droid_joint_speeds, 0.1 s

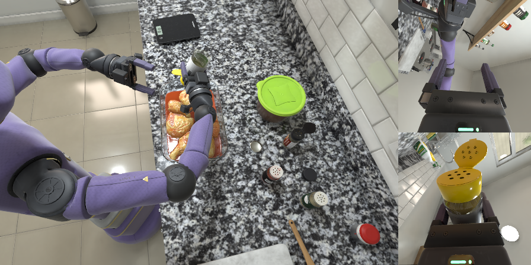R joints 87 54 -102 77 -146 -29 -105, 521 -152 268, 68 73 0, -68 63 38, 53. L joints 70 29 -68 105 103 -17 81, 378 -111 328, 21 -98 0, 33 7 94, 68. Torso joints 481. Camera 141 -431 828, 34 22 -92, 57 -82 1

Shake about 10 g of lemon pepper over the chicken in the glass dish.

[0.00, 0.00, 0.00, 0.00, 0.00, 0.00, 0.00, 0.36, 0.00, 0.00, 0.00, 0.00, 0.00, 0.00, 0.00, 0.00, 0.000]
